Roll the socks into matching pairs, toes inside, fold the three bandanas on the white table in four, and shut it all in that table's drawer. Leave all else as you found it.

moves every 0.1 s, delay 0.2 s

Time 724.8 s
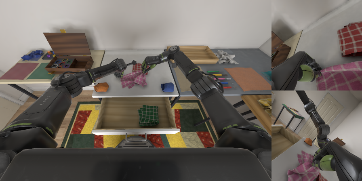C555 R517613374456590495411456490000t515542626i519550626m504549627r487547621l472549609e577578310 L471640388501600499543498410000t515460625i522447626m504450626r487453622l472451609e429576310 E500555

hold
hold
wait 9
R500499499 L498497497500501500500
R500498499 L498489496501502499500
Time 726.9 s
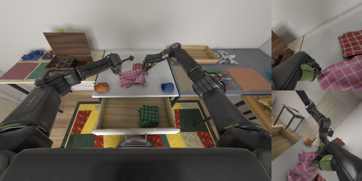C555 R518609374458591495410458489000t515542626i519550626m504549627r487547621l472549609e579577310 L470626384506600502536500407000t515459625i522447626m504450626r487453622l472451609e419572308 E500555

R505487497500497498500e501486504 L496475486503508496500e478489492
R505486497500497498500 L496474486503508496500
R505487496500497498500 L496474486503508497500
R505486496501497498500 L496474487502508497500
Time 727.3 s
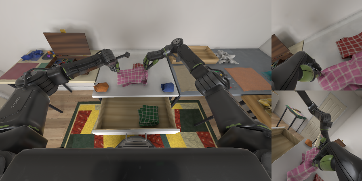C555 R520604373461592494409460486000t515542626i519550626m504549627r487547621l472549609e580573311 L469615380511599506525503403000t515459625i522447626m504450626r487453622l472451609e410567305 E500555

R505486497501497498500 L497476489502507496500
R504486497500498499500 L498477490502506496500
R503488497500498499500 L498479490502506496500
R504489497500497499500 L498480492502505497500
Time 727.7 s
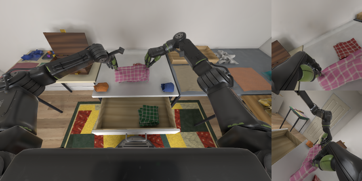C555 R522598373464593493409463482000t515542626i519550626m504549627r487547621l472549609e581569312 L468604375517598508515506401000t515459625i522447626m504450626r487453622l472451609e401563301 E500555

R503490497500497499500 L498482493501505497500
R502491497500498499500 L498483494501505497500e492489495
R503491497501498499500 L498485494501504497500
R503492497501498499500 L499487494501503498500
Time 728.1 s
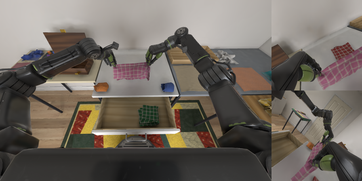C555 R524593372465593492409464478000t515542626i519550626m504549627r487547621l472549609e581566313 L467595372523597509507507401000t515459625i522447626m504450626r487453622l472451609e396561297 E500555

R502496498 L500493496
hold
hold
hold
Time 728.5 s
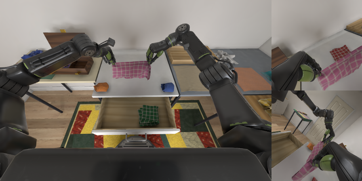C555 R524590372466594492409465476000t515542626i519550626m504549627r487547621l472549609e581564314 L467591371525596509504508400000t515459625i522447626m504450626r487453622l472451609e394558295 E500555

R500500498
hold
L501501498
hold
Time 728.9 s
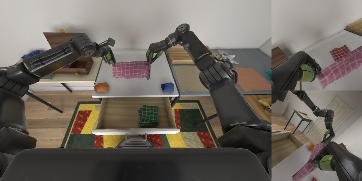C555 R524590371466594492409465476000t515542626i519550626m504549627r487547621l472549609e581564314 L466591371525596509504508400000t515459625i522447626m504450626r487453622l472451609e394558295 E500555

hold
hold
hold
hold
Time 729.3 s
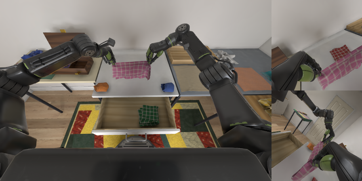C555 R524590371466594492409465476000t515542626i519550626m504549627r487547621l472549609e581564314 L467591371525596509504508400000t515459625i522447626m504450626r487453622l472451609e394558295 E500555

hold
hold
hold
hold
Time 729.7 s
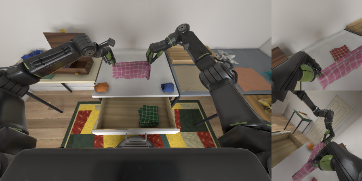C555 R524590371466594492409465476000t515542626i519550626m504549627r487547621l472549609e581564314 L467591371525596509504508400000t515459625i522447626m504450626r487453622l472451609e394558295 E500555

R501500498500499499500
R501501496501497499500 L501500497500501500500
R501501494503494498500 L502501494499501501500
R502502492503492497500 L502501491498500501500
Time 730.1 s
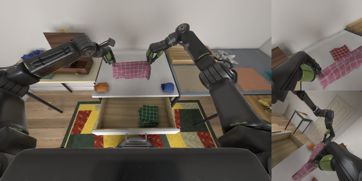C555 R524590371467594491409466475000t515542626i519550626m504549627r487547621l472549609e580564314 L467591370525596509504508400000t515459625i522447626m504450626r487453622l472451609e394558295 E500555

R502501490504490497500 L503501490498501501500
R502502489504489497500 L502502490498501501500
R502503488504488497500 L503503490498501501500
R502504487505487496500 L504503489497501502500
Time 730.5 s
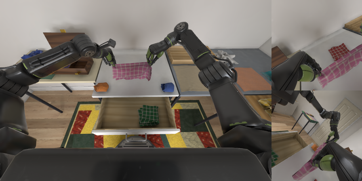C555 R525591368472596493412471462000t515542626i519550626m504549627r487547621l472549609e580563314 L468591367524597506502506400000t515459625i522447626m504450626r487453622l472451609e394558295 E500555

R503504486505486495500 L504503488497501502500
R504504485506485496500 L504503488497501502500
R504504485506485496500e502496500 L504504488497501502500
R504505484506485497500e505497499 L504504488497501501500
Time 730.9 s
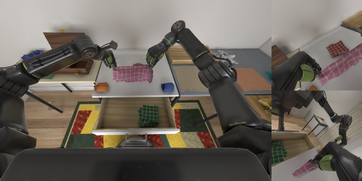C555 R527592363479598495420480443000t515542626i519550626m504549627r487547621l472549609e579563314 L469592363522598502501502400000t515459625i522447626m504450626r487453622l472451609e394558295 E500555

R504505485507486498500 L504505488496501501500
R504505485507487498500 L504505489496500502500
R504505486506487498500 L504505491497500502500
R504505488505489499500 L503505492498501501500
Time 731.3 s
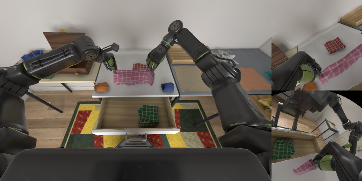C555 R528594358484599501434490426000t515542626i519550626m504549627r487547621l472549609e582563313 L470594358520598496500496400000t514459625i522447626m504450626r487453622l472451609e394558295 E500555

R503505489505491499500e507497498 L503505493498501501500
R502504490505491499500e508494497 L503504494498500501500
R502503491504492499500e506494498 L503503494498500500500
R502502494 L502503496
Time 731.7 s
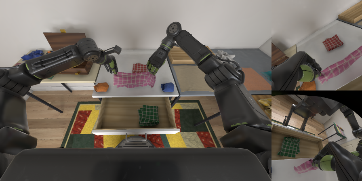C555 R530596353485599507446498416000t515542626i519550626m504549627r487547621l472549609e586564312 L471596355518598493499493400000t514459625i522447626m504450626r487453622l472451609e395558296 E500555

hold
hold
L500500499
hold
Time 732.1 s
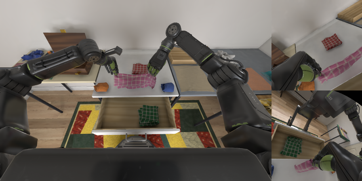C555 R530597352485599508451500413000t515542626i519550626m504549627r487547621l472549609e588562311 L472597354518598491499491400000t514459625i522447626m504450626r487453622l472451609e395558297 E500555

R500501498
hold
hold
hold
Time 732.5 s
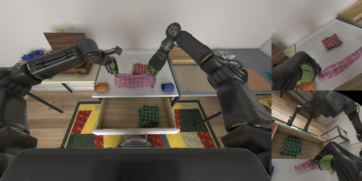C555 R530597351485599508451500413000t515542626i519550626m504549627r487547621l472549609e588562311 L472597354518598491499491400000t514459625i522447626m504450626r487453622l472451609e395558296 E500555

hold
hold
hold
hold
hold
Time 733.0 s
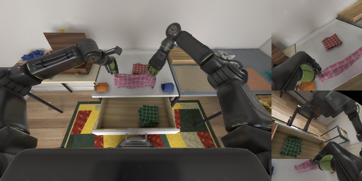C555 R530597351485599508451500413000t515542626i519550626m504549627r487547621l472549609e588563311 L472597354518598491499491400000t514459625i522447626m504450626r487453622l472451609e395558296 E500555

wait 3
R501503497501499500500 L499503494
R502505495501498500500 L497505490500500501500
R502507495500498500500 L496506490
R502508496500498501500 L497506492
R502510498 L498508496
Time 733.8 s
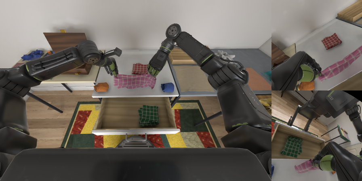C555 R531598351485599509452501412000t515542626i519550626m504549627r487547621l472549609e589563311 L471598352518598491500491400000t514459625i522447626m504450626r487453622l472451609e394559295 E500555

R501512501501499501500 L499510500499501500500
R501513505501499502500 L500512505497501501500
R501513508501500503500 L501513509497500501500
R501511512502500503500 L500511513498500500500
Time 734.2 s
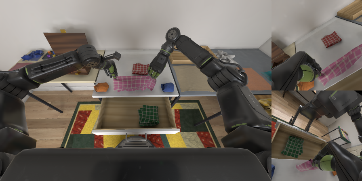C555 R531602350484598509454500411000t515542626i519550626m504549627r487547621l472549609e589565310 L470601350517598491499491400000t515459625i522447626m504449626r487453622l472451609e393560294 E500555

R501509514502500502500 L500509514
R501507512501500502500 L500507513499500500500
R500506509501500501500 L500507510
R501506505501500501500 L500508505
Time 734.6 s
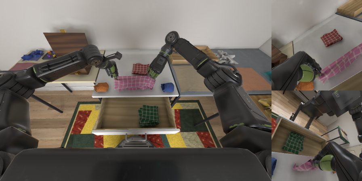C555 R531607356480597510454500411000t515542626i519550626m504549627r487547621l472549609e586567311 L470605355517598487499487401000t515459625i522447626m504449626r487453622l472451609e396562296 E500555

R500505501501500501500 L500509500
R500505499501500501500 L500509499
R501504499501500501500 L500509499e501499501
R501503499501500501500
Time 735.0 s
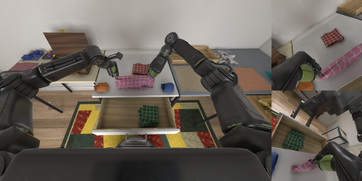C555 R531609358478597511454500411000t515542626i519550626m504549627r487547621l472549609e584567312 L470609358517598486499486401000t515459625i522447626m504449626r487453622l472451609e397563297 E500555

L500502499
hold
hold
hold
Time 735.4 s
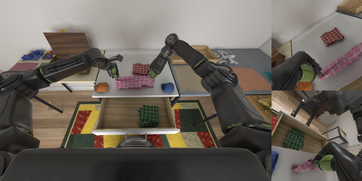C555 R531610359477597512454500411000t515542626i519550626m504549627r487547621l472549609e584568311 L470611358517598486499486401000t515459625i522447626m504449626r487453622l472451609e397563297 E500555

hold
hold
R501501499
hold
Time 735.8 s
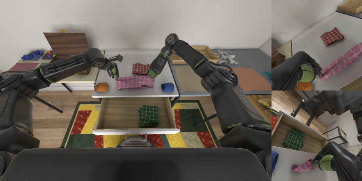C555 R531610359477597512454500411000t515542626i519550626m504549627r487547621l472549609e585568311 L470611358517598486499486401000t515459625i522447626m504449626r487453622l472451609e397563297 E500555

hold
hold
R501503502500502501500 L500504501
R501506506500503501500 L501508504
R501508508501503501500 L501510505
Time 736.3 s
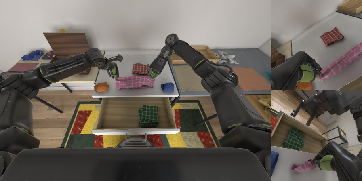C555 R531610359477597512454500411000t515542626i519550626m504549627r487547621l472549609e585568311 L470611358517598486499486401000t515459625i522447626m504449626r487453622l472451609e397563297 E500555

R501509508501503501500 L501510506
R501510509501504502500 L501510506
R500511510501505502500 L501511507
R500512511502506502500 L500512508
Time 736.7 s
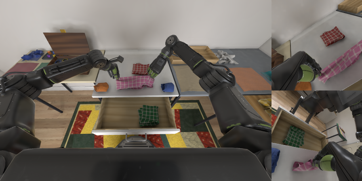C555 R532613362476596514451500413000t515542626i519550626m504549627r487547621l472549609e583569312 L471615361517598486499486401000t515459625i522447626m504449626r487453622l472451609e398565298 E500555

R501513512502507502500 L500513510500500501500
R501514513503507503500 L500514512500500502500
R501515514503508503500 L501514513500500502500
R501515514503509503500 L500514513501500502500
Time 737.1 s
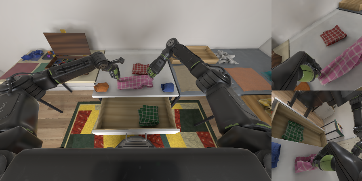C555 R531618368474595517443500418000t515542626i519550626m504549627r487547621l472549609e580570312 L471620365516598486499486401000t515459625i522447626m504449626r487453622l472451609e401567299 E500555

R501515515503510503500 L500515513502500502500
R500515514502511502500 L500515513502500502500
R500515514502511502500 L500514513502500502500
R500514513503511502500 L500513512502499502500
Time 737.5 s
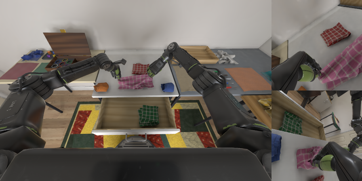C555 R531624374472593524433500426000t515542626i519551626m504549627r487547621l472549609e577572312 L471626371513598487499487401000t515459625i522447626m504449626r487453622l472451609e405570302 E500555

R500514512503511501500 L500513511502499502500
R500512511502511501500 L500512510503500502500
R500511510502512501500 L499511509503500502500
R500510509502511501500 L499510507503500502500
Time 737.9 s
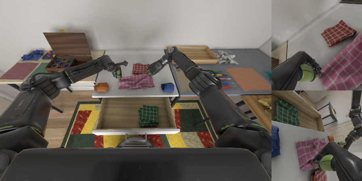C555 R531630381475592531422500437000t515542626i519551626m504549627r487547621l472549609e575575312 L471631376511599489500489401000t515459625i522447626m504450626r487453622l472451609e410572304 E500555

R501509508502510501500 L500509507503500502500
R500509507501509501500 L499508506
R501508506501508500500 L499507505502499501500
R500504503501505500500 L499505503
